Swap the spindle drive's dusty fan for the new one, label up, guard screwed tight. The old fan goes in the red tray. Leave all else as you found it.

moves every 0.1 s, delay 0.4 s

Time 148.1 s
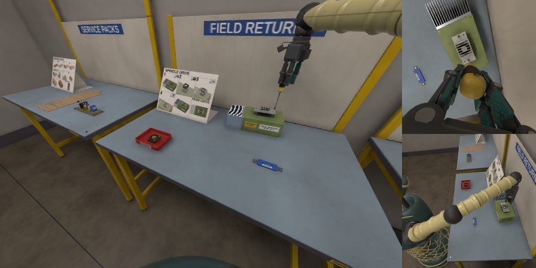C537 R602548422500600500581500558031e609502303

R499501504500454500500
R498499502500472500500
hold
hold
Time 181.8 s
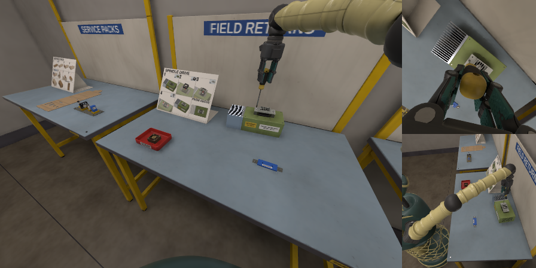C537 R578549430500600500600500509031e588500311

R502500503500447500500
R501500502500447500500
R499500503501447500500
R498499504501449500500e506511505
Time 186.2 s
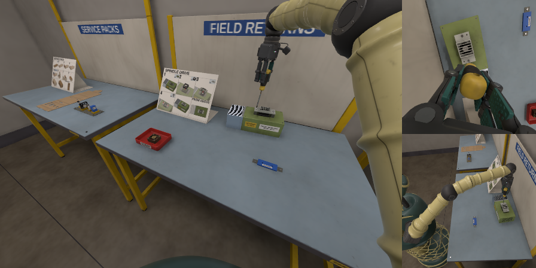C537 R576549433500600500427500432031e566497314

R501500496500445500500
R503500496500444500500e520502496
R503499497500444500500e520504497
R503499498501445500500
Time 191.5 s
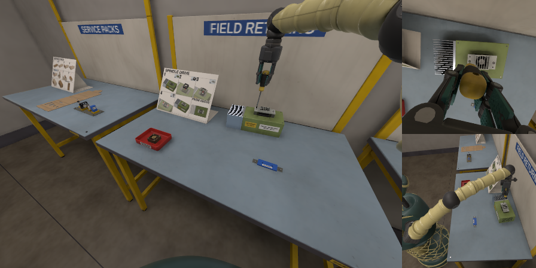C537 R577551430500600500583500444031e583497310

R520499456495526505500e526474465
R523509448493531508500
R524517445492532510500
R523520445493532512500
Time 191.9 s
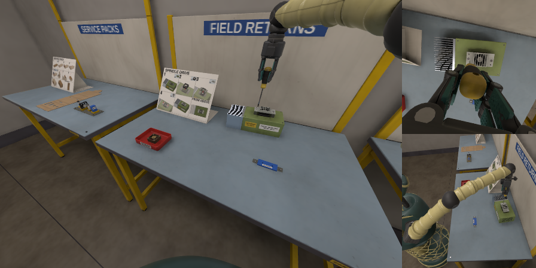C537 R579547427499600499582500443031e584495308

R522522446494532514500
R523524447495531516500
R523526448497531518500e549496444
R523528449499531519500e552501438
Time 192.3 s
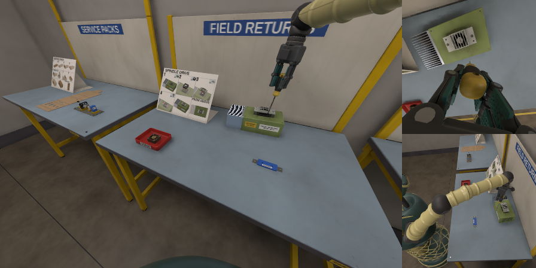C537 R588550406487599493550500413031e596484290

R523529450501530520500e553506433
R522530452504529520500
R521532454506527520500
R519534457507525519500e543522433
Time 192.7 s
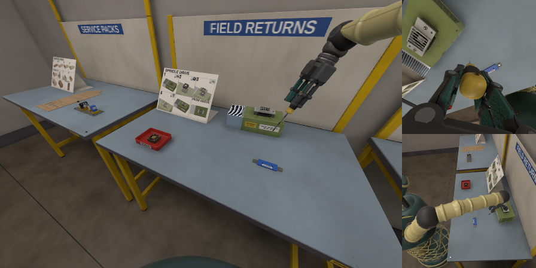C537 R598561383463593499504501400031e615478267

R515533467507520514500e531521449
R510531478505514509500
R508528486502507504500
R509525491
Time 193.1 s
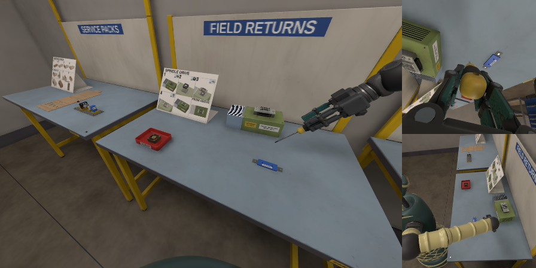C537 R607574362442577526461501408031e638484237

R510522493500500500500
R510521492
R511522491
R511524492
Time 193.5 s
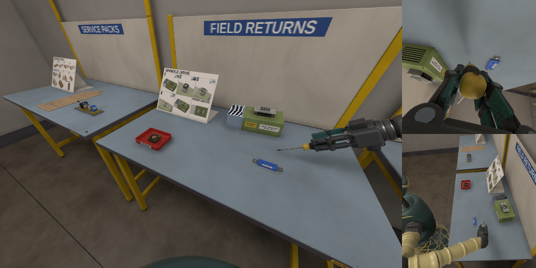C537 R612588351438564545441500419031e650493220

R510525494
R508525494
R506524495
R504521497e508512503
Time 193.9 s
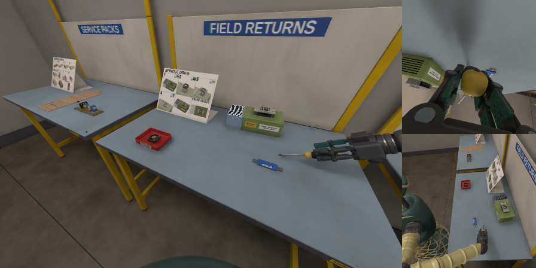C537 R617598348437564545441500419031e655499219

R502514498e506508502
R501506499499500499530e501501503
Re498497503
hold
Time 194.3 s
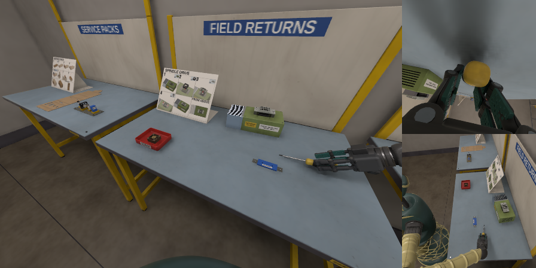C537 R620608345437564545441500419031e659505219

hold
hold
hold
hold
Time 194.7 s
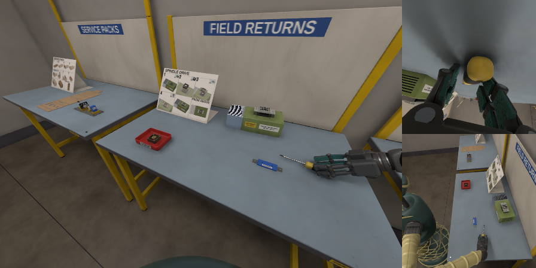C537 R621613344438564545441500419057e661508220

hold
R499491500
R499481500
R499472500
R499467500
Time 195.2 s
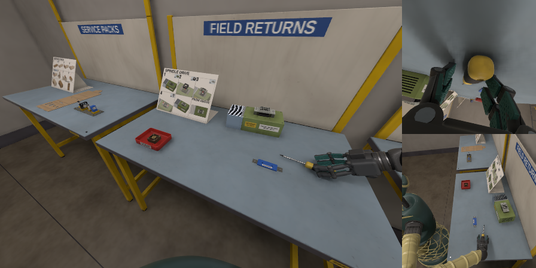C537 R621612345438564545441500419061e661507220

R500459500
R500454500500500500540
R498462500500500500540e488486489
R498476501500499500540e493493493
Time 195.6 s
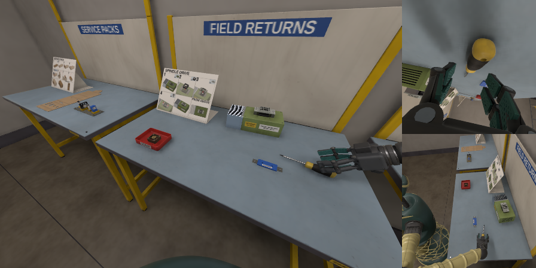C537 R621603345438564545441500419061e658503218

R500484501500499501526e492492498
R500484500e483482503
R498483500e465465514
R498482500e452456522
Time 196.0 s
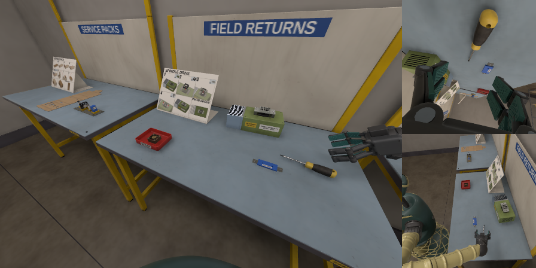C537 R621587344438565545441500419098e651494213

R499481501e450459523
R500485501e465473516
R500493501e485489507
R500499500500500500500
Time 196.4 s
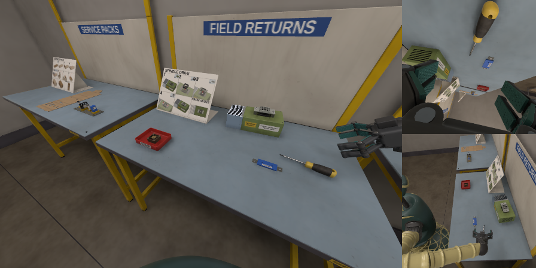C537 R621579344438564545441500419112e642485215

hold
hold
hold
R500500501
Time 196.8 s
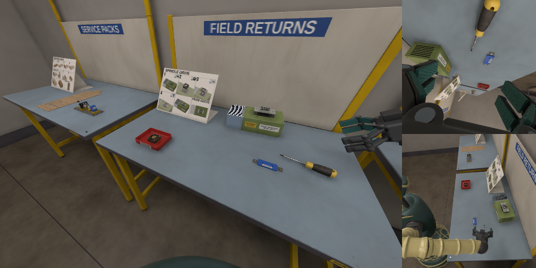C537 R621575345438564545441500419112e627473222

R500501501
hold
hold
hold
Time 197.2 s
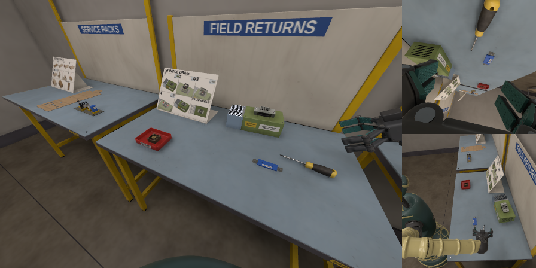C537 R621575344438564545441500419112e627473222

hold
hold
hold
hold
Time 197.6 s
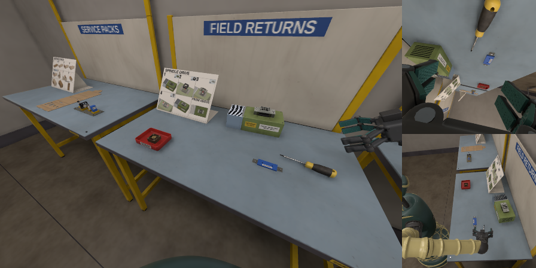C537 R621575345438564545441500419112e628474222

hold
hold
hold
hold
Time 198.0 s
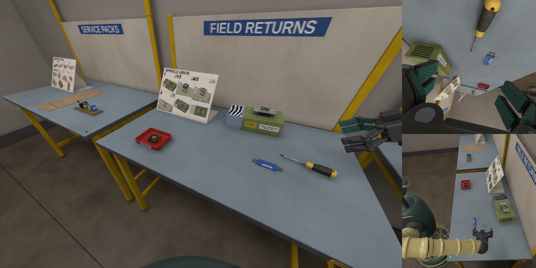C537 R621575345438564545441500419112e628474222

hold
hold
hold
hold
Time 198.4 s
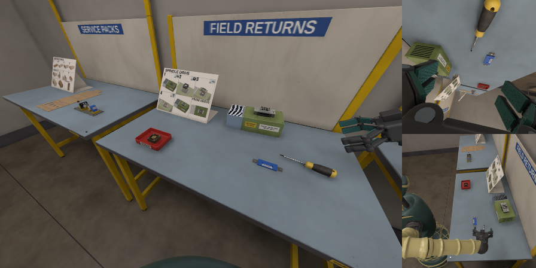C537 R621575345438564545441500419112e628474222

done
